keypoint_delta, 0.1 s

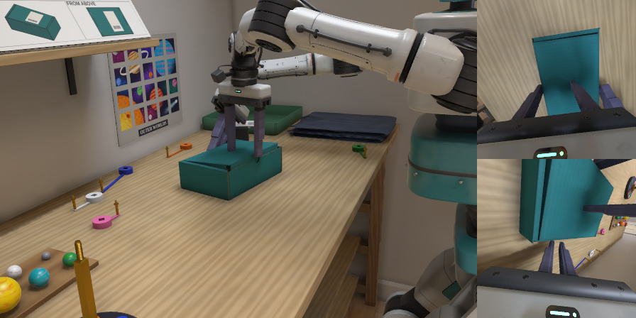R -83 361 1213, -37 77 -53, -45 -64 -62, 13. L 3 324 1091, -2 100 2, -80 -3 60, 72. Base. Camera 1216, -1 31 95, 100 4 0

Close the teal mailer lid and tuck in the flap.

R521472527511520521482480483 L509491493510503492503497498 B500500500
